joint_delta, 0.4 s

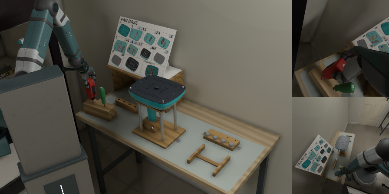R joints 45 40 122 -19 0, 427 -346 201, 0 0 -100, 71 -71 0, 37, tips 15 20 124, 21 73 125, 4 70 125. Torso joints 716. Base. Camera -1278 78 1194, 77 -34 -54, -45 -89 -7

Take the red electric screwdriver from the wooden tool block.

R500445512543500485t503529492i499482495m500490497
